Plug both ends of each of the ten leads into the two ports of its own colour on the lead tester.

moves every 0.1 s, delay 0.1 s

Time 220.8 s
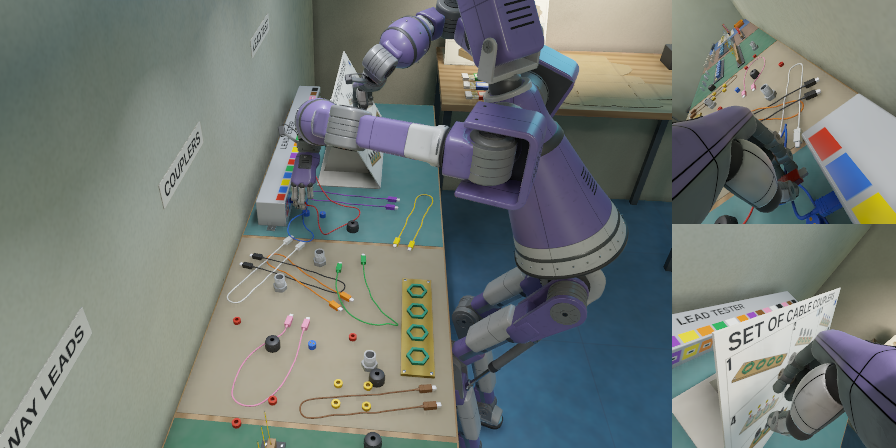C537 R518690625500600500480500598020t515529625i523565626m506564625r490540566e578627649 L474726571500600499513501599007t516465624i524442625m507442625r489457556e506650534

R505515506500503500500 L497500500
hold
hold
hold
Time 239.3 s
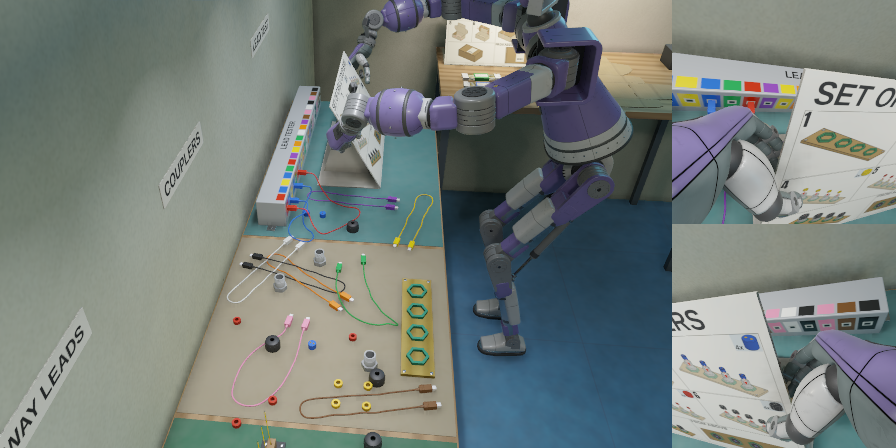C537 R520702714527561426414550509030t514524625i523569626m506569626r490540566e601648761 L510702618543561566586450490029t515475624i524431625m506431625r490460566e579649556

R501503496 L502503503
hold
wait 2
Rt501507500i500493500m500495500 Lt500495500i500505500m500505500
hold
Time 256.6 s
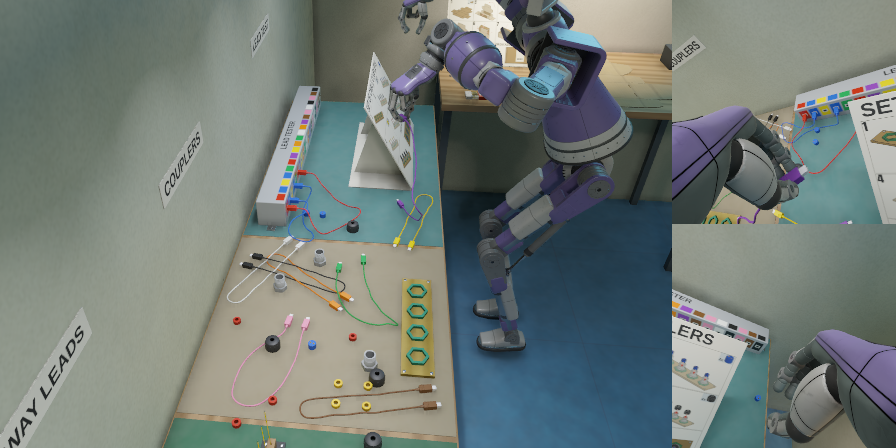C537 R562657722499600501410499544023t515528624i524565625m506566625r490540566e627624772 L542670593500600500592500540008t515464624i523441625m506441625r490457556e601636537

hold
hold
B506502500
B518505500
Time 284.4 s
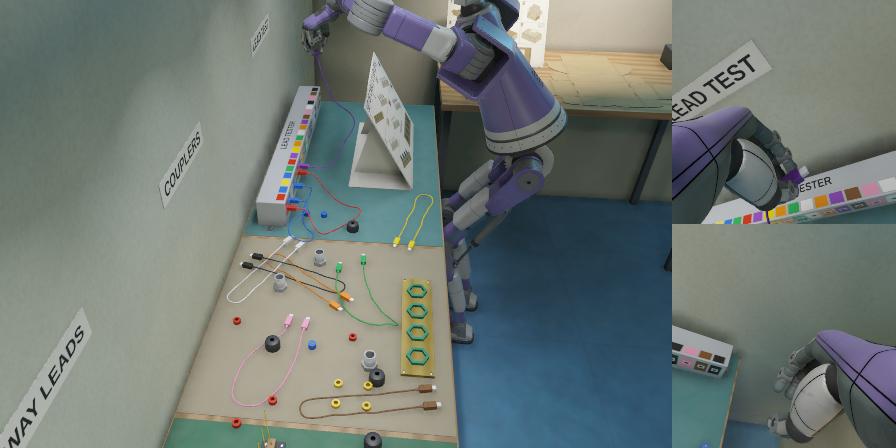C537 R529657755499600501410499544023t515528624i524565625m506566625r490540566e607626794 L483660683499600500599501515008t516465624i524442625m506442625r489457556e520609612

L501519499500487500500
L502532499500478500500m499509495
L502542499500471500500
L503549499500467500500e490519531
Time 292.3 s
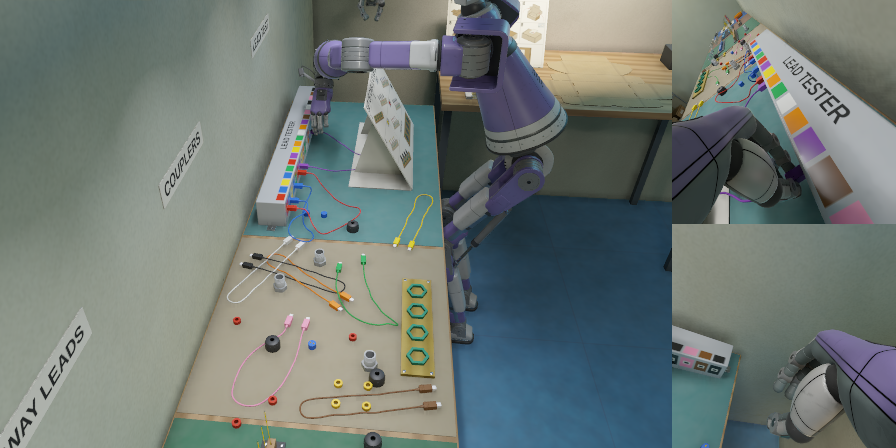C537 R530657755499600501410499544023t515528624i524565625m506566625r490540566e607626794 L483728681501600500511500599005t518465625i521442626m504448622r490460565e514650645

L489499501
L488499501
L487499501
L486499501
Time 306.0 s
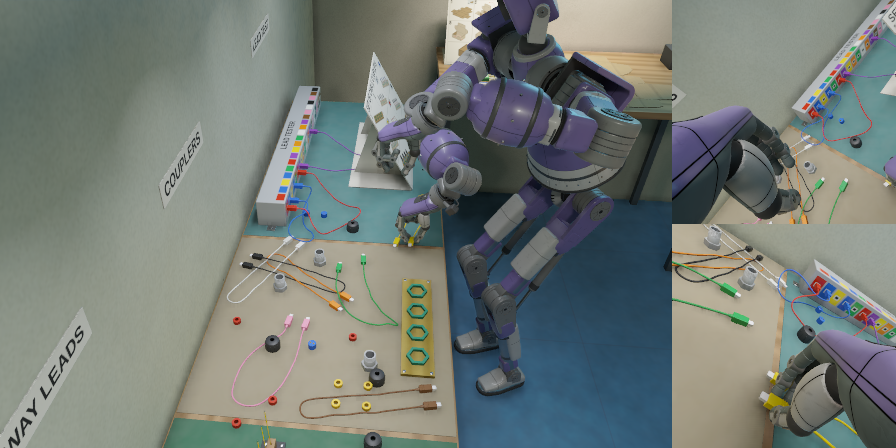C537 R547730543500600500407500537008t515535624i524558625m506558625r490540561e558676608 L531663513499600501580501441023t514472624i524434625m506434625r490460566e620628482

R501469522500492500500 L502524513500533500500
R502470535500488501500r500501497e472486535 L502524514500534500500e479506505
R503472544501484500500e468476543 L503524514500534500500
R503474547501482500500e467463546 L503523514500534500500
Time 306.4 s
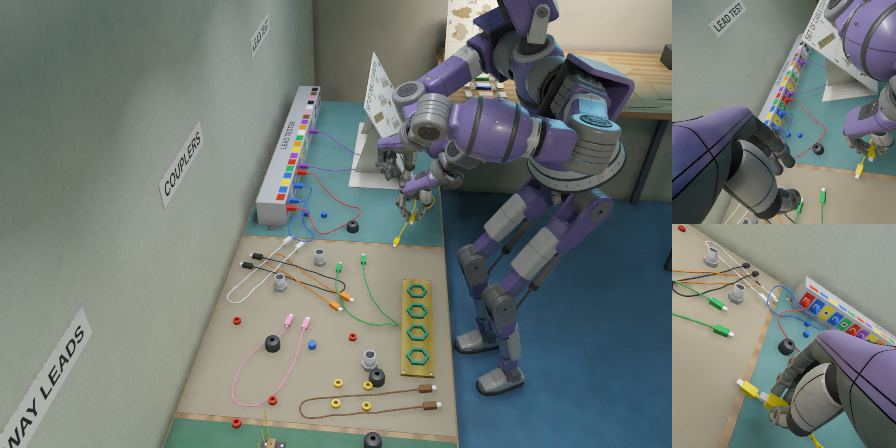C537 R548718556499600499402499521008t515535624i524558625m506558625r490542557e547670621 L532672519500600501544501410023t514472624i524434625m506434625r490460566e612631484

R503477544501483500500r500501499e473455542 L503524514500533500500
R503483535501488500500e481458532 L503524513500534500500
R502489523501492499500e489467521 L503524513500534500500
R501495511501496499500e495483510 L503524513500534500500
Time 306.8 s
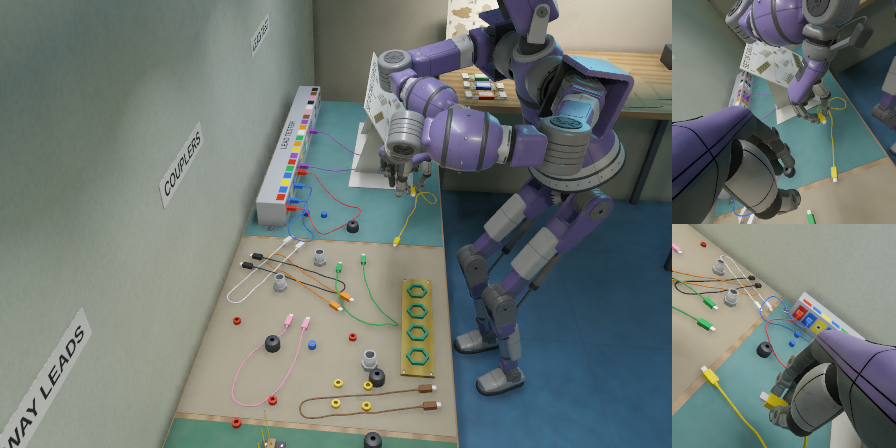C537 R549710570499600499400499503008t515535624i524558625m506558625r490543556e539654635 L534682524500600501498501400023t514472624i524434625m506434625r490460566e601635489

R500498504e499493503 L503524513500533500500
L503524513499533500500
L503523513499533500500
L503524514500534500500
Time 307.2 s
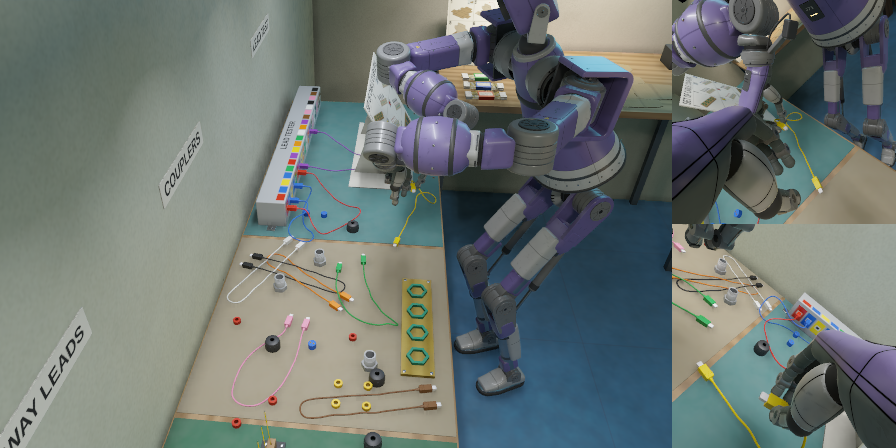C537 R549710571499600500400499502008t515535624i524558625m506558625r490543556e539652636 L535692530501600501452501412023t514472624i524434625m506434625r490460566e590639495

L503524514500534500500
L503524514500533500500e479507520
L503524514500533500500e479506521
L503523513500534500500e480508521
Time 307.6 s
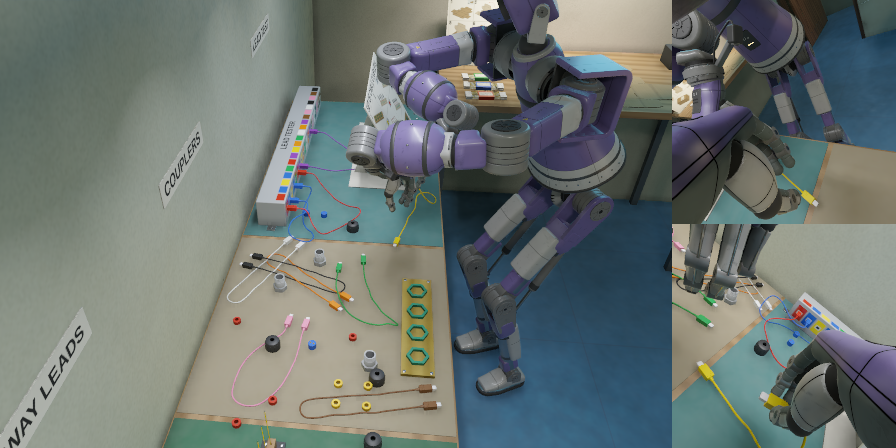C537 R549710571499600500400499502008t515535624i524558625m506558625r490543556e539652636 L536702535501600501417502444023t514472624i524434625m506434625r490460566e581643504

L503524513499534500500e483509520
L503524514499534501500e485508519
L503523514500533500500e486507519
L503523514500534500500
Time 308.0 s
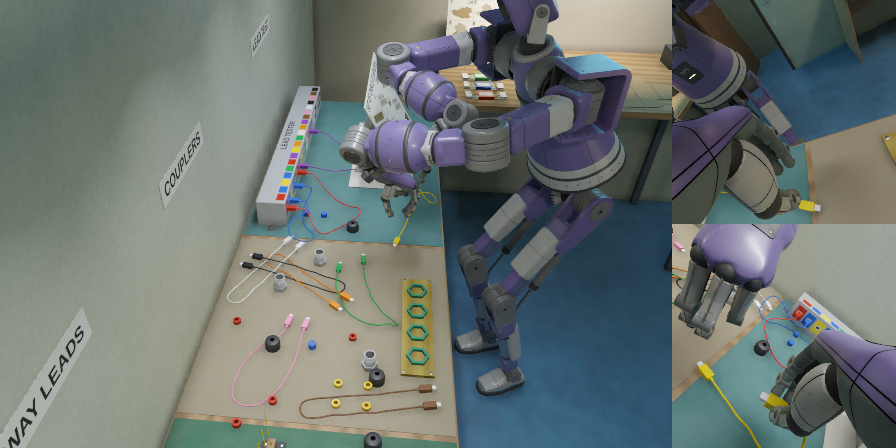C537 R549710571499600500400499502008t515535624i524558625m506558625r490543556e539652636 L538712541501600500401501490023t514472624i524434625m506434625r490460566e574646512

L503524513500532500500
L503528513500530500500
L502530510500524500500
L502526506500515500500
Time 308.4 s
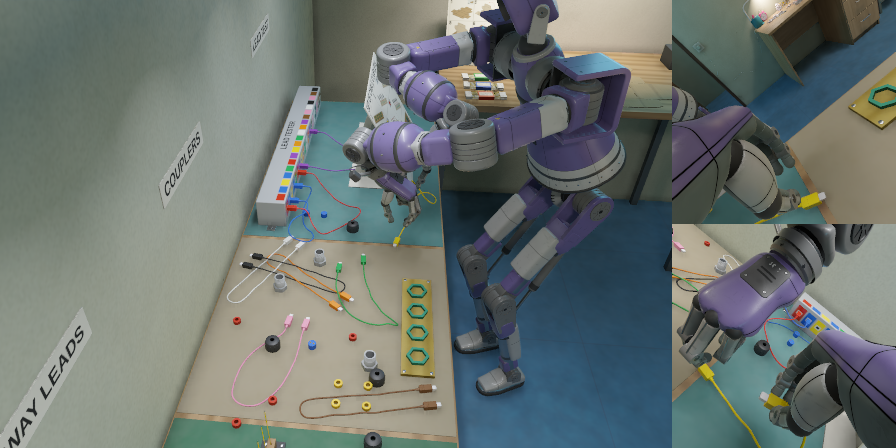C537 R549710571499600500400499502008t515535624i524558625m506558625r490543556e539652636 L539723546502600499405502531023t514472624i524434625m506434625r490460566e570651519

L500517502e499505505
L500508500500501501500
hold
hold
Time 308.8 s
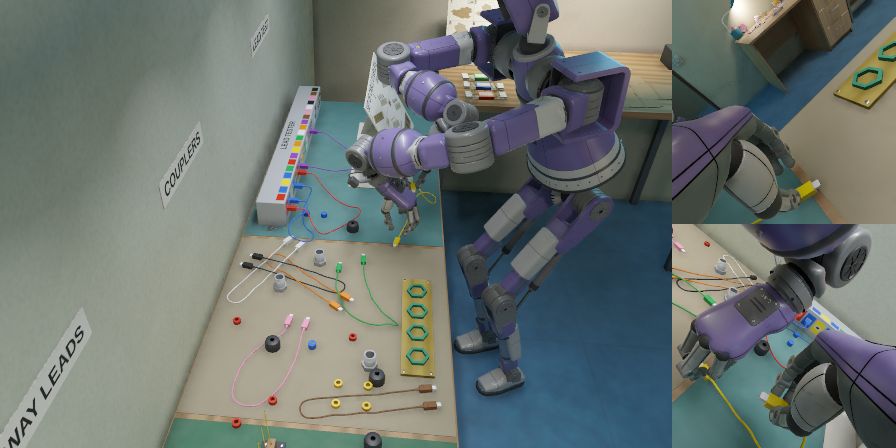C537 R549710571499600500400499502008t515535624i524558625m506558625r490543556e539652636 L539728546501600499407501537023t514472624i524434625m506434625r490460566e570653520

hold
hold
hold
L499500500
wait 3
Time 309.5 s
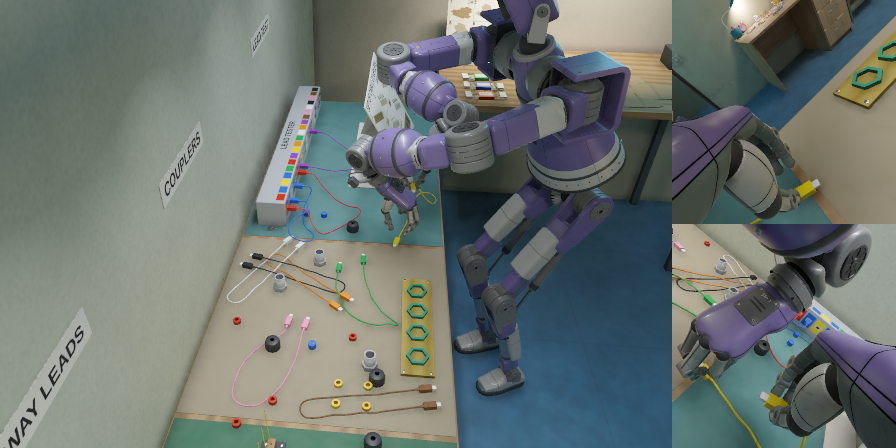C537 R549710571499600500400499502008t515535624i524558625m506558625r490543556e539652636 L539727546501600499407501536023t514472624i524434625m506434625r490460566e570653520

L500503501
L500506501
L500512502
L500516502
L500517501
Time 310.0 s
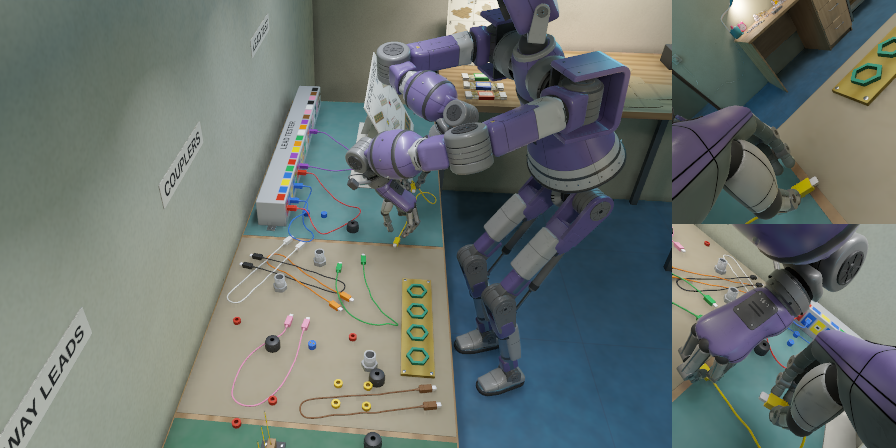C537 R549710571499600500400499502008t515535624i524558625m506558625r490543556e539652636 L539731547501600500407501536023t514472624i524434625m506434625r490460566e569656521

L500513500500500501500
L500509500
L500505500
hold
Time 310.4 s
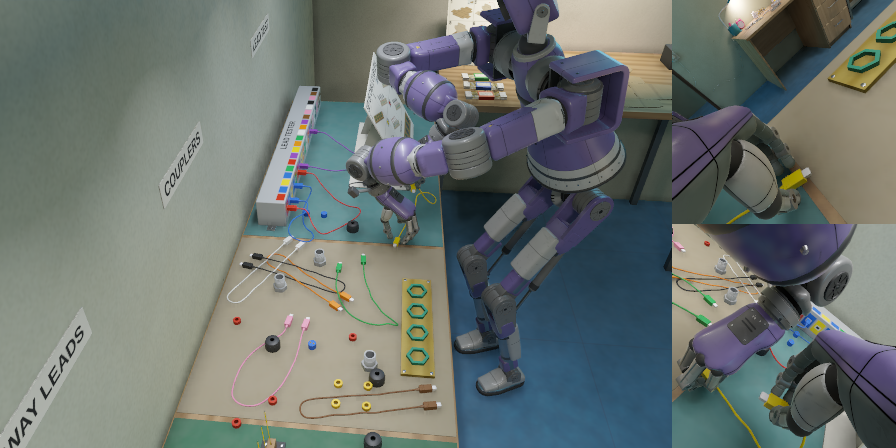C537 R549710571499600500400499502008t515535624i524558625m506558625r490543556e539652636 L539736547500600500407500536023t514472624i524434625m506434625r490460566e569658522

hold
L500500500
hold
Lt501498500i500502500m500502500
Lt501496500i500504500m500505500
hold
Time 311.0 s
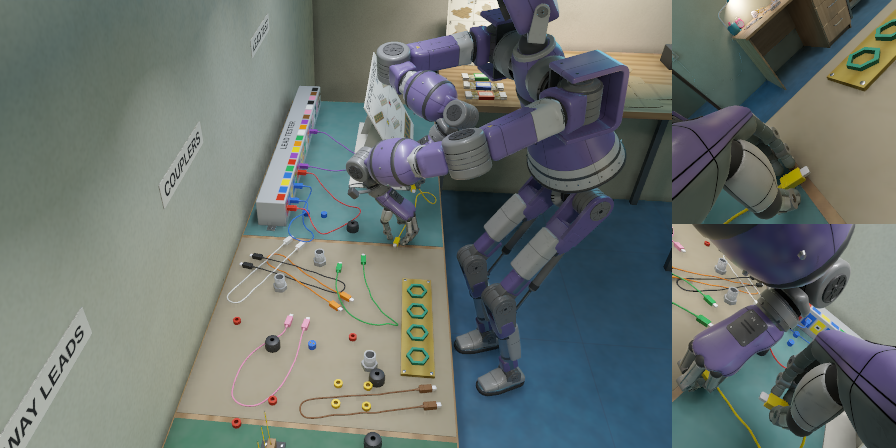C537 R549710571499600500400499502008t515535624i524558625m506558625r490543556e539652636 L539736547500600500407500536020t515471624i524436625m506436625r490460566e569658522

Lt500496500i500504500m500505500
Lt500497500i500504500m500505500
Lt500497500i500504500m500505500
Lt500497500i500504500m500505500
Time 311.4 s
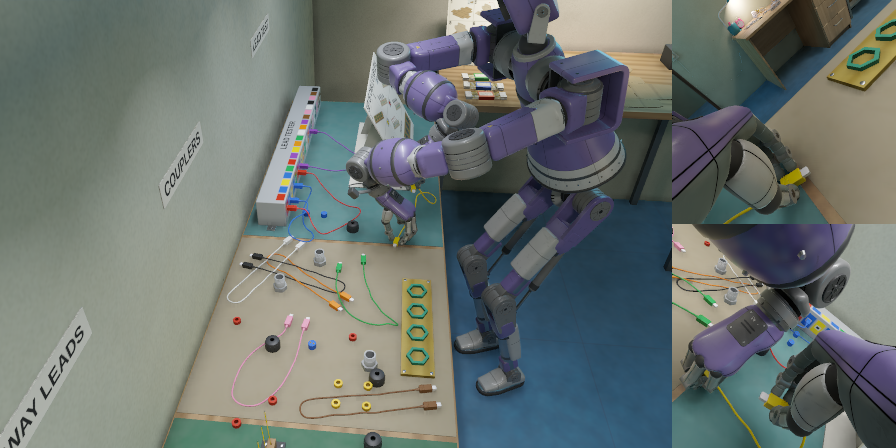C537 R549710571499600500400499502008t515535624i524558625m506558625r490543556e539652636 L539736547500600500407500536011t515467624i524441625m506441625r490460566e570658522

Lt500501500m500499500
Lt500495498i499502499m500502498r500500499
Lt501490497i499503498m499505497r500500497
R499499501 L500500500t501485495i499505498m499507497
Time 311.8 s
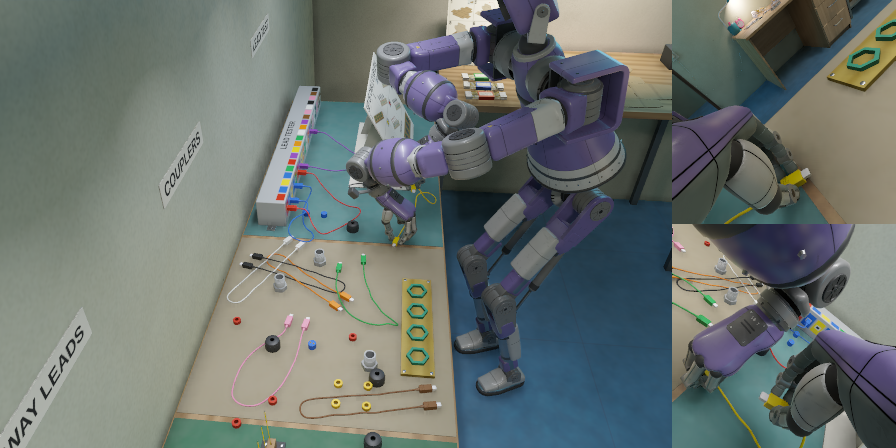C537 R549710571499600500400499502008t515535624i524558625m506558625r490543556e539652636 L539736547500600500407500536009t515467624i524442625m506442625r490460565e570658522

R496493505500502500500e498489504 L500496500t501487496r500500497
R492486512500504500500e497476508 L500490500i499506498r500500497
R486474522500507500500e496458518 L500480500
R480465531500511500500e498445527 L502472501500498500500r500500497
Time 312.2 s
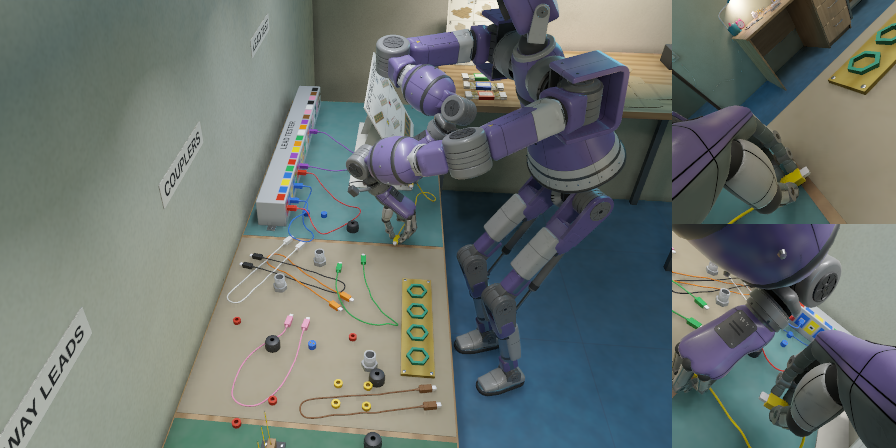C537 R546704576499600500400499507008t515535624i524558625m506558625r490543556e537643640 L539732547500600499407500536008t515466624i524442625m506443625r490460561e570656521

R476459535500513500500e503439532 L506465503500492500500r500499497
R474458535501514499500e507450535 L512461505500484500500e507479483
R471458534501514499500e510456535 L518461507500476500500r500499497e511480479
R467460532501515500500e511467534 L523465509501469499500e516484475
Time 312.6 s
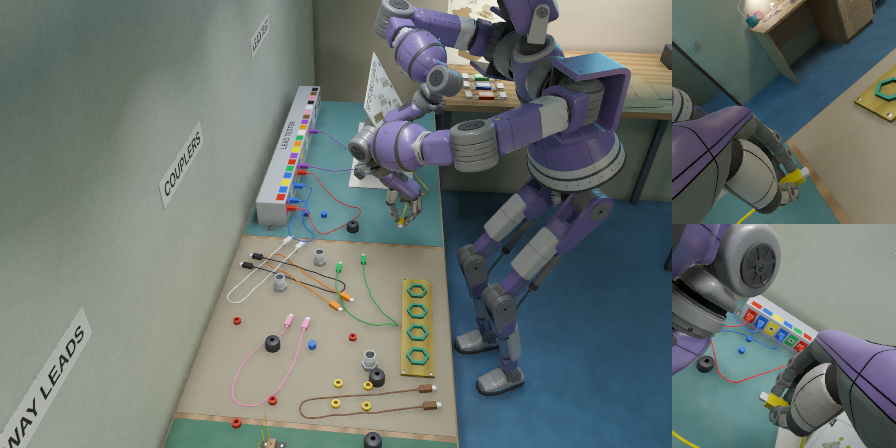C537 R536688590500600500403500526008t515535624i524558625m506558625r490543556e540622654 L543717549499600499401500517008t515466624i524442625m506443625r490458558e572648514

R463462530500517500500e510477529 L525468511501466499500e519487473
R462465528500518500500e511479523 L525470511501466499500r500499499e522488472
R459465527501519500500e512477516 L525469511500465499500e525488472
R459468525501519501500e509483510 L525469510500466499500e528488472
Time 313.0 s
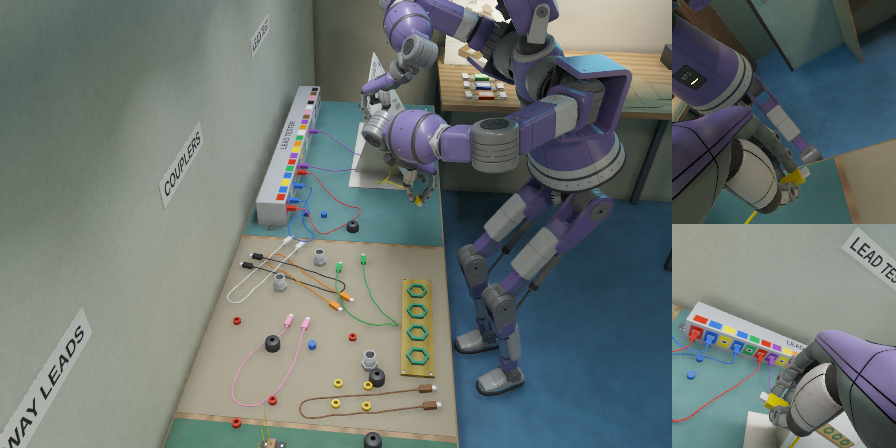C537 R520673602500600500413500549008t515535624i524558625m506558625r490543556e545612664 L553704553500600500405500470008t515466624i524442625m506443625r490458556e581642503

R457480526501523501500e503494503 L525468510501465499500e531487472
R461496524500525500500e498503497 L524469510501466499500e533487473
R475511515500521500500e497503491 L518471508501466499500e533488477
R489517506501513501500e498500489 L510472504501466499500e532489480
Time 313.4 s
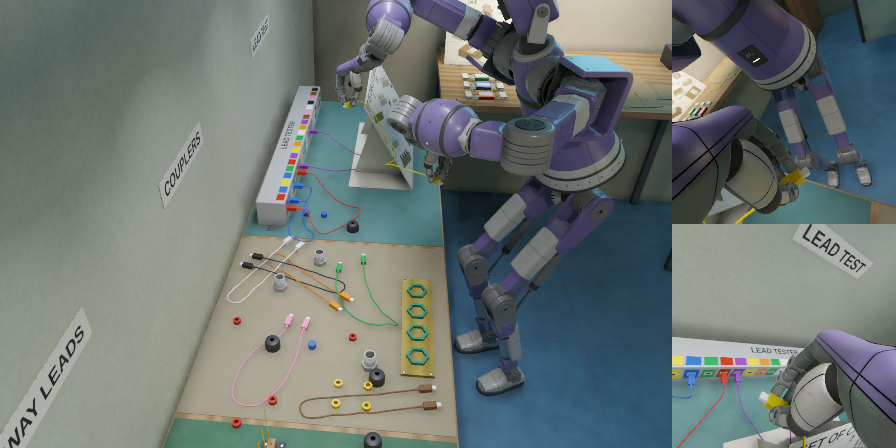C537 R505669612500600500433500574008t515535624i524558625m506558625r490543556e545611664 L563691557500600500430500429008t515466624i524442625m506443625r490457556e594637492

R497513501501506501500e500498493 L496474498501465500500e529490485
L483477492501466500500e522492489
L466480485501466500500e515493493
L454484479501468500500e505493498
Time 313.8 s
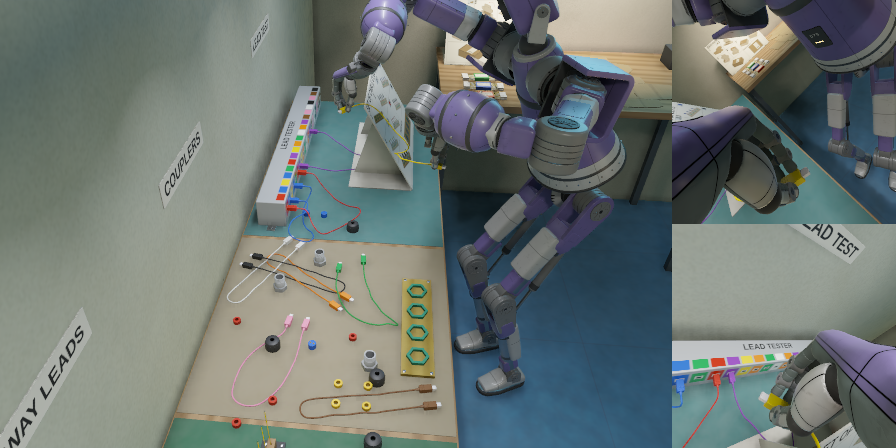C537 R505672612500600501437499578008t515535624i524558625m506558625r490543556e545611662 L557681555500600501471501404008t515466624i524442625m506443625r490457556e604633487

L447486476500468500500
L446486475500468500500
L446485475500468500500
L450486477500471500500e490490508
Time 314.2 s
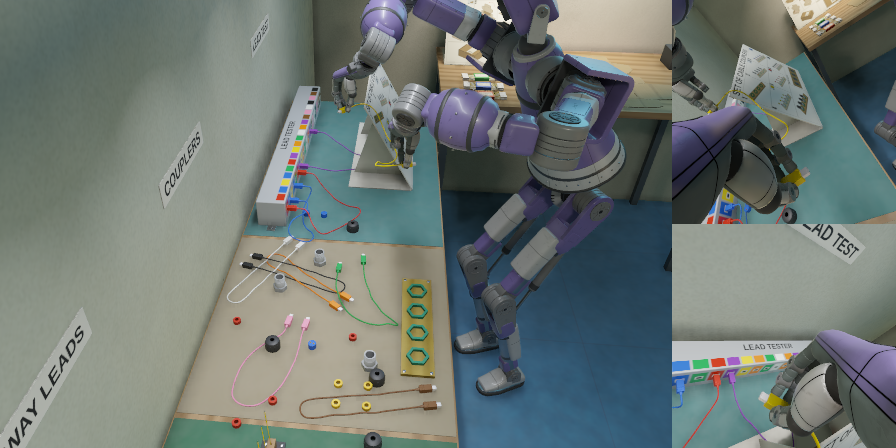C537 R505672612500600501437499578008t515535624i524558625m506558625r490543556e545611662 L535675545501600502517502401008t515466624i524442625m506443625r490457556e602631489

L460489482499477501500
L472493488499484501500
L486497494499492501500
hold
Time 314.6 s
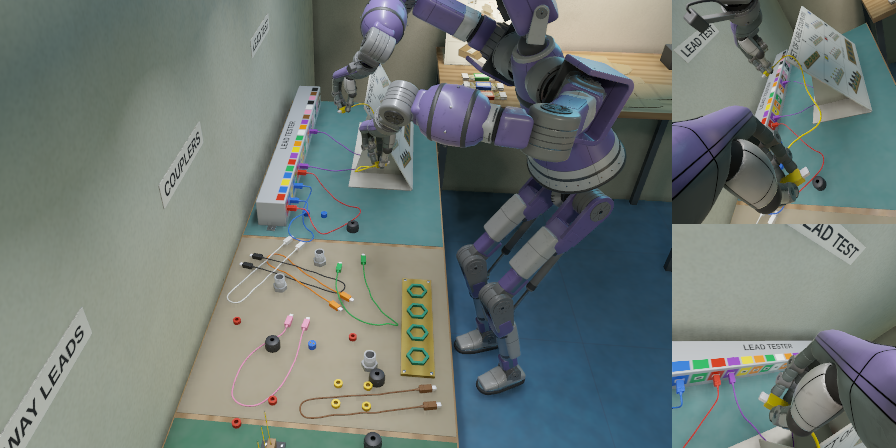C537 R505672612500600501437499578008t515535624i524558625m506558625r490543556e545611662 L522672539500600502541501409008t515466624i524442625m506443625r490457556e598628491

hold
hold
hold
B501500499
B509497491
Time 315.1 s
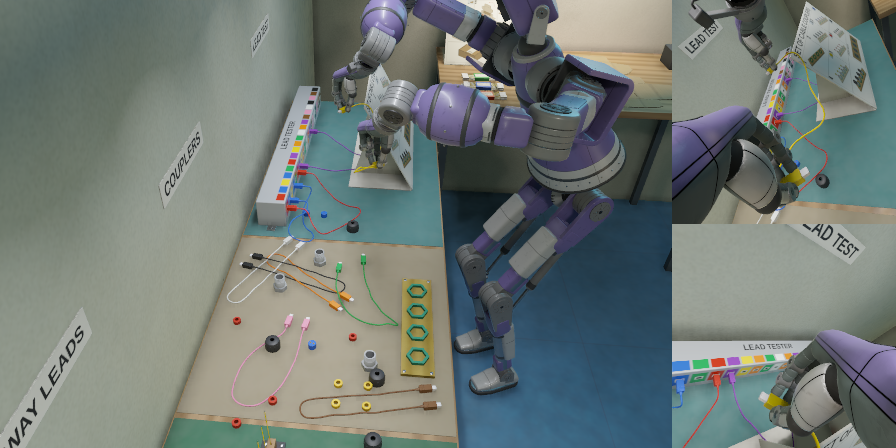C537 R505672612500600501437499578008t515535624i524558625m506558625r490543556e545611662 L522672539500600501541501409008t515466624i524442625m506443625r490457556e598628491

B523492476
B538487460
R494503502 B547483450
B548483451
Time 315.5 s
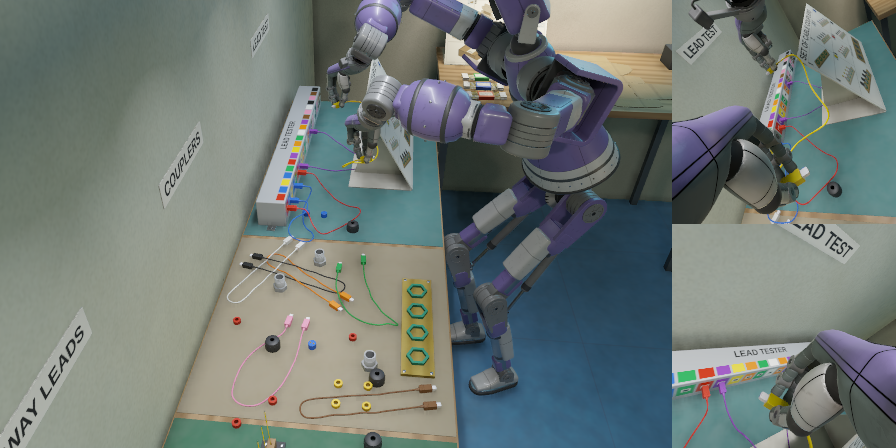C537 R495672623499600501443499582008t515535624i524558625m506558625r490543556e537611673 L507672549499600501533501406008t515466624i524442625m506443625r490457556e574628497

B539486459
B524492475
hold
hold
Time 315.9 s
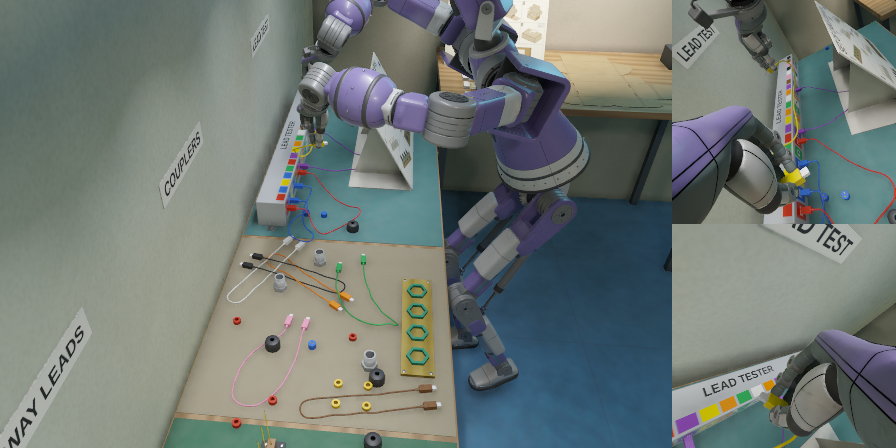C537 R481673641500600501452500588008t515535624i524558625m506558625r490543556e530611683 L485673566500600501523501403008t515466624i524442625m506443625r490457556e552628505

hold
hold
hold
hold
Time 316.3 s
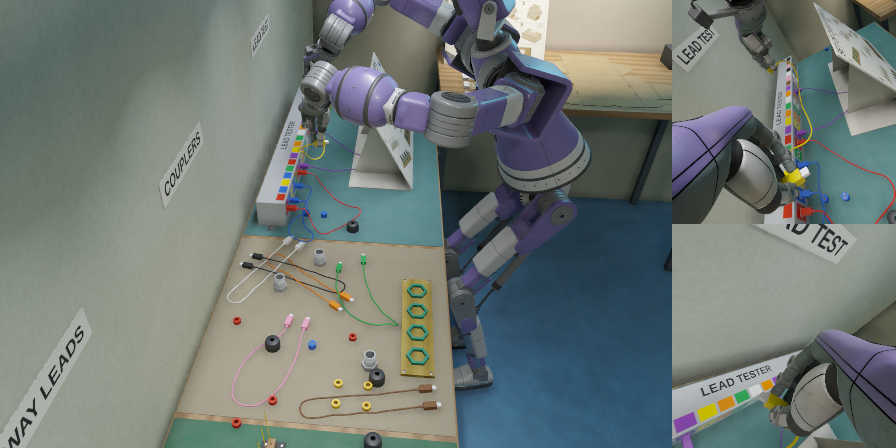C537 R482672640500600501451499587008t515535624i524558625m506558625r490543556e531611682 L487672565500600501524501403008t515466624i524442625m506443625r490457556e554628504

hold
hold
hold
hold
